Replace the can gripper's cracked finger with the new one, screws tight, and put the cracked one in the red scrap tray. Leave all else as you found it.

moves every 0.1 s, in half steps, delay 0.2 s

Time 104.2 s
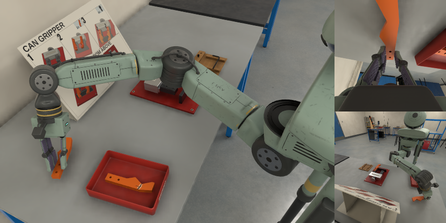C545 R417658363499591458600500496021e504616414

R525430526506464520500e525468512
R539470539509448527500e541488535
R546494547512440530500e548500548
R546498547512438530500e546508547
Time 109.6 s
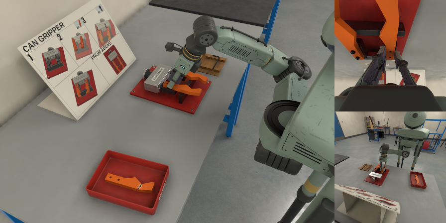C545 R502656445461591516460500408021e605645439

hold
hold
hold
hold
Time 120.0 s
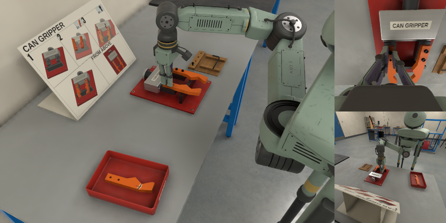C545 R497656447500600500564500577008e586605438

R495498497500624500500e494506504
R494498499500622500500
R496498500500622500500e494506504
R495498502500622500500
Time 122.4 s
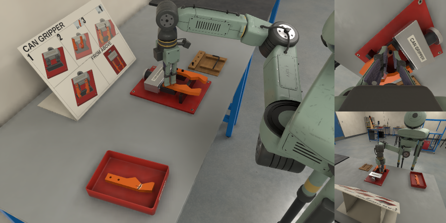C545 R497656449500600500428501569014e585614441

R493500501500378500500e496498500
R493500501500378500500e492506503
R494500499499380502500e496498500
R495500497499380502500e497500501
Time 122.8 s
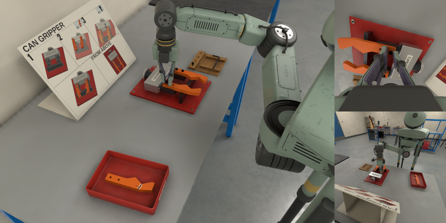C545 R496656450500600500401500487014e583615442

R495500496500376500500e493514505
R495500496500392500494
R500502500500478500500e499508502
R503500504500568500500e508480493
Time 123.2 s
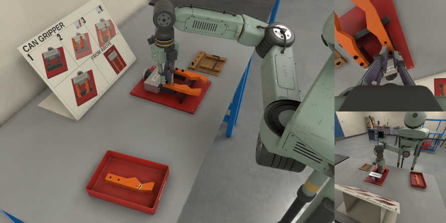C545 R495656449500600500438500422014e582617443

R505498503500614500500
R507498503501624498500e512466488
R506498501501620498497e513462486
R507498499501622498500e511462486
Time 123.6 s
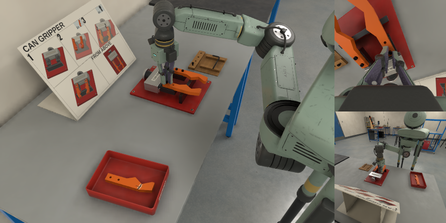C545 R495656450500600499409500458009e584613441

R507498499500620500500e510460483
R508498497500620500500e507478490
R506498496501620498500
R504498495501618498500e503500499
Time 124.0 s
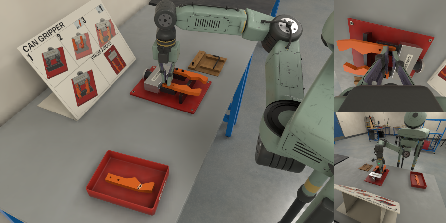C545 R497656449500600500417500555008e586606438

R505498494500622500500
R503498493500620500500e504506502
R501498494498620499500e499502502
R501498494498622499500e499504502
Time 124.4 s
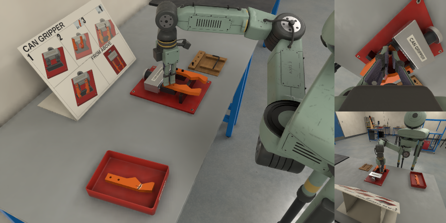C545 R497656448500600500479500598008e587605438

R499498493500620500500e498498499
R498498495500620500500e497502501
R495498496500622500500e496498500
R495498496500620500500e495502502
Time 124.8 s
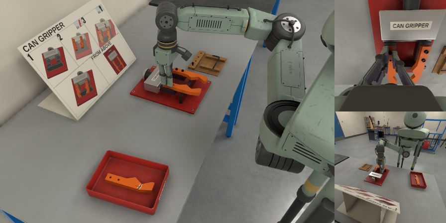C545 R497656447500600500564500577008e586606438

R495498497500620500500e495500502
R496498500500620500500e495502502
R496498500500622500500e496498500
R495498502500624500500e495502502
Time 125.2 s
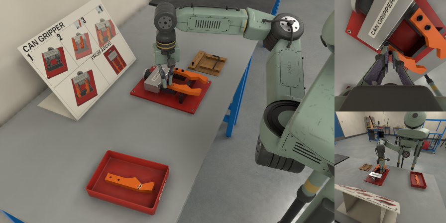C545 R496656447500600500599500489008e585606438

R496498503500622500500e495500502
R496498503500614500500
R499498502500572500500
R500498500500528500500
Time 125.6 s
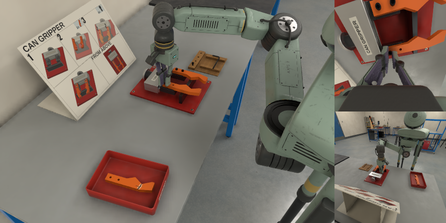C545 R495656447500600500562500422008e584605438

hold
hold
R504498497500448500505e500512504
R504498495500398500500
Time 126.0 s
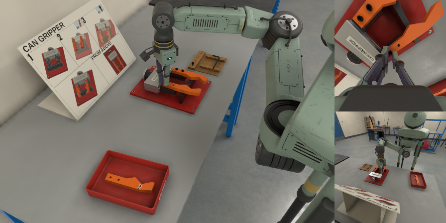C545 R495656447500600500543500410008e584604438

R506498496500380500500e500536513
R505498498500380500500
R505500498500378500500e498536513
R505502498498378499500
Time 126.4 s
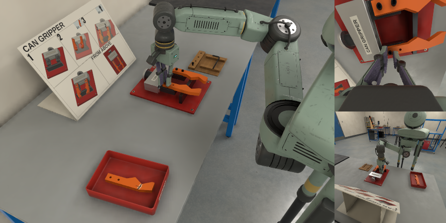C545 R496656447500600500591500458013e584611441

R506502501501378498500e502504501
R505502503500378500500e505498498
R505500504500378500500e506492496
R504500506500378500500e503498499
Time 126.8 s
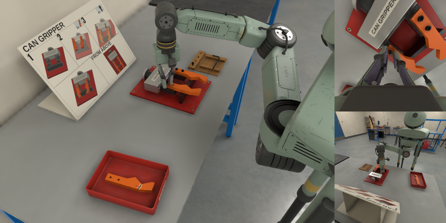C545 R497656447500600500584500555013e585614442

R504500506500380500500e503498499
R502500505500378500500e503498499
R499500506500380500500e496508503
R499498506500378500500e498498499
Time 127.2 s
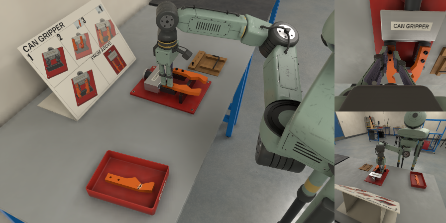C545 R498656448500600500510500600013e586614441

R497500505500378500500e497502501
R497500505500380500500e498494499
R494500504500376500500e496496500
R495500502500378500500e492506503
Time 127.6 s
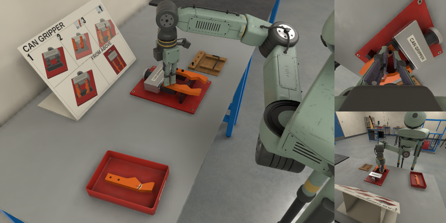C545 R497656449500600500437500578013e585614441

R493500501500378500500e496498500
R493500501500380500500e496500500
R494498499500378500500e496500500
R495500497499378502500e496498500
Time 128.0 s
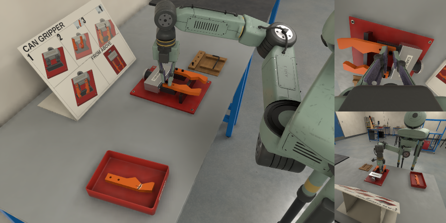C545 R496656450501600500400501499013e583614442

R495500496500378500500e496506503
R495500496500394500494
R498502499500478500500e499504502
R503502504500566500500
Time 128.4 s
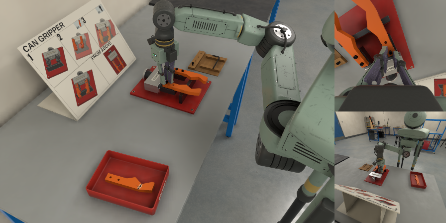C545 R495656449500600500438500422013e582616442

R507498503500612500500e512468488
R507498503500624500500e513464486
R508498502500622500497e511462486
R507498499500624500500e510460485
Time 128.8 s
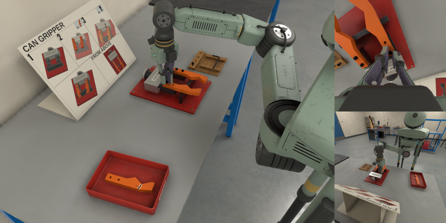C545 R495656450500600500405500468009e584611441

R507498499501622498500
R508498497501622498500e505488494
R506498496500620500500
R504498495498620499500e504502500
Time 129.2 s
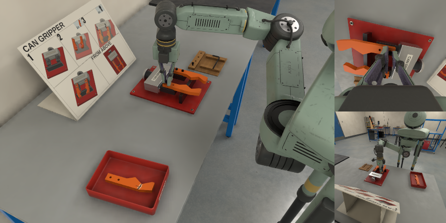C545 R497656449500600500411500546009e586605438

R505498494498622499500
R503498493500620500500e502504501
R501498494501620498500e500500500
R501498494498622499500e496504503
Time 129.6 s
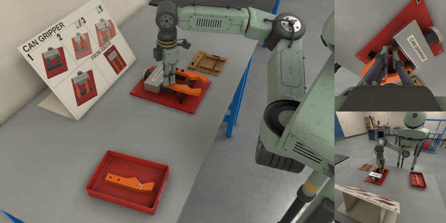C545 R497656448500600500479500598009e587605438

R499498493500620500500
R498498495500622500500e497502501
R495498496500624500500
R495498496500624500500e494506504
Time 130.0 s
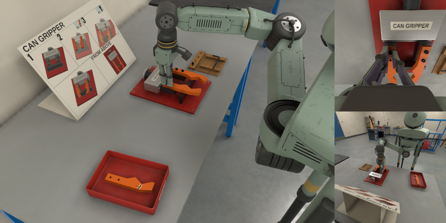C545 R497656447500600500571500570009e586605438

R495498497500622500500
R496498500499620502500e494506504
R496498500500620500500
R495498502500622500500e494506504
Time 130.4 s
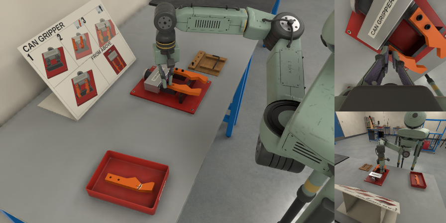C545 R496656447500600500600500498009e585605438

R496498503500622500500
R498498504500610500500
R499498502500570500500
R500498500500528500500
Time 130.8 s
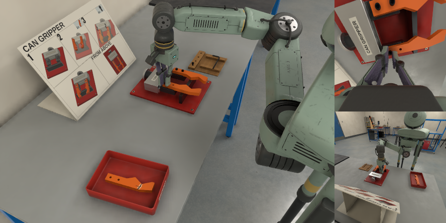C545 R495656447500600500562500422009e584603438

hold
hold
R504498497500448500505e502512505
R504498495500400500500
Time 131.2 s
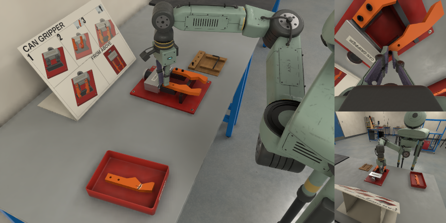C545 R494656447500600500543500410009e584602437

R506498496500380500500e502538514
R505502498500378500500
R505502498500376500500e498536513
R504500500500380500500
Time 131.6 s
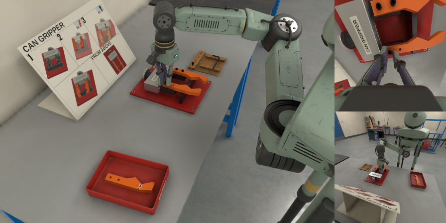C545 R496656447500600500591500459014e585610440

R506500501500378500500e499520506
R505500503501378498500e503500499
R505500503501382498500e503500499
R505500504500378500500e504494497
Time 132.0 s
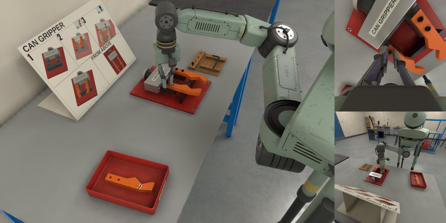C545 R497656447500600500589500545014e585614441

R504500506500380500500e502504501
R501500507500376500500e502502501
R499500506500378500500e500500500
R499500506500380500500e497500501
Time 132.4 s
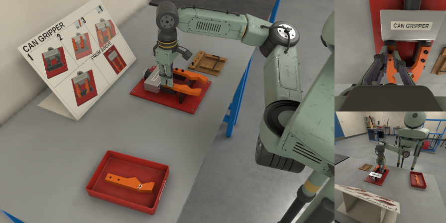C545 R498656448500600500520500598014e585615441

R497500505500380500500e498494499
R496500505500378500500e495504502
R496500505500376500500e496498500
R495500502500378500500e496498500
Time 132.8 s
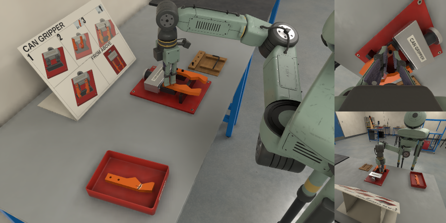C545 R497656449500600500437500578014e585614442

R495500502500380500500e492504503
R494500499500378500500e496498500
R494500499500378500500e493502501
R495500497500380500500e496498500
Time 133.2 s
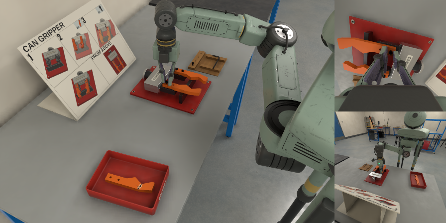C545 R496656450500600500400500498014e584614442

R493500497499380502500e496496500
R495500496500396500493e496506503
R501500498500480500500
R503500504500568500500e508480493
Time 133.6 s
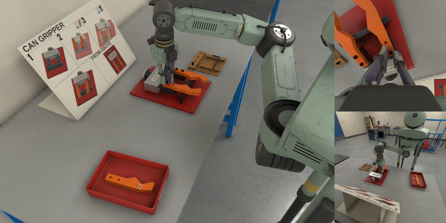C545 R495656449500600500438500422014e582615442

R505500504500614500500
R505500503500624500500e511462486
R505500503500622500497
R506498501501622498497e510460483
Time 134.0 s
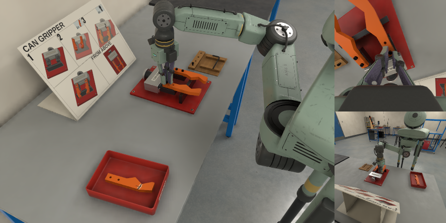C545 R495656449500600500409500458009e584610440

R507498499501620498497e506484492
R507498499501620498497
R506498496500624500500e506504501
R506498496500624500500
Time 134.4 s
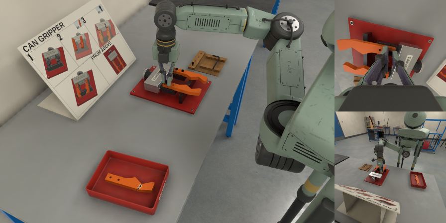C545 R496656449500600500410500544009e586605438

R504498495500622500500e504504502
R505498494499622497500
R503498495498622499500e499504502
R501498494500620500500
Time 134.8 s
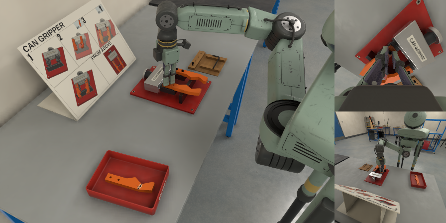C545 R497656448500600500490500600009e587605438

R501498494500622500500e497504501
R498498495498620499500
R498498495498620499500e495502502
R497498496500620500500
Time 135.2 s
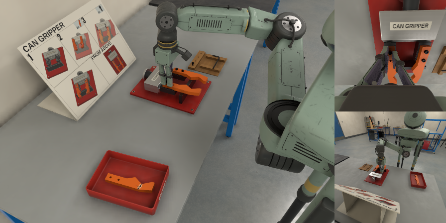C545 R497656447500600500572500569009e586605438

R495498496500620500500e494504504
R495498497500622500500
R496498500498622499500e494506504
R496498500500622500500
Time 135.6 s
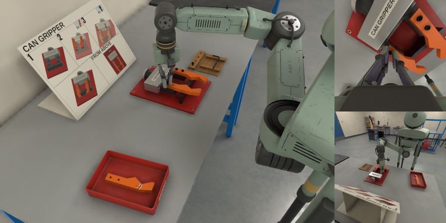C545 R496656447500600500600500499009e585605438

R496498503500622500500e495502502
R496498503500614500500
R497498501500572500500
R500498500500528500500
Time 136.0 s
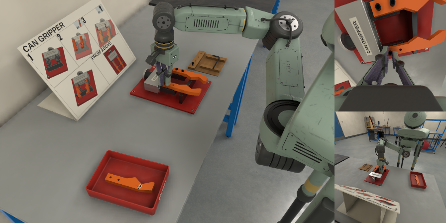C545 R495656447500600500555500416009e584605438

hold
hold
R502498496500450500505
R503498495500400500500
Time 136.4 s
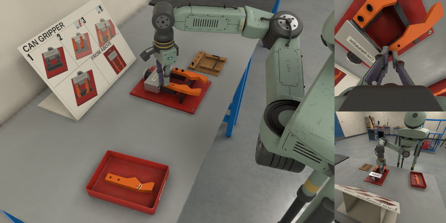C545 R495656448500600500544500410009e584604438

R504498495500382500500
R506500496500378500500e498538513
R505502498500380500500
R506500501500378500500e503514504
